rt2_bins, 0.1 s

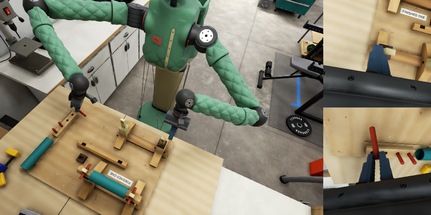R 736 -259 133, 21 -22 -95, 91 39 11, 11. L 708 292 237, 54 2 -84, 3 -100 -1, 0. Base. Camera 1084 326 1018, -54 -15 -83, -41 91 10

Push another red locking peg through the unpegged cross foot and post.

0 127 138 127 141 133 124 255 130 121 125 128 128 128 255 128 128 128
